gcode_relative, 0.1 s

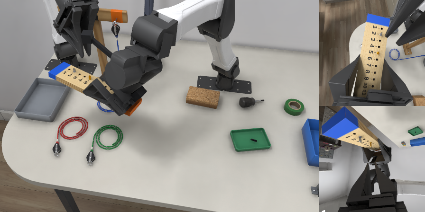R 350 -78 320, 61 57 -55, -77 58 -25, 16. L 388 -53 249, -6 -65 -76, -95 28 -16, 60. Camera 895 204 767, -66 -12 -74, -17 99 0

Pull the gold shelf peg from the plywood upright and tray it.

T1 G91 G1 X0.4 Y0.4 Z-0.9 A-0.4 B0.0 C0.4 S16.2
T2 G91 G1 X0.0 Y0.0 Z-0.4 A0.1 B0.4 C0.3 S49.7
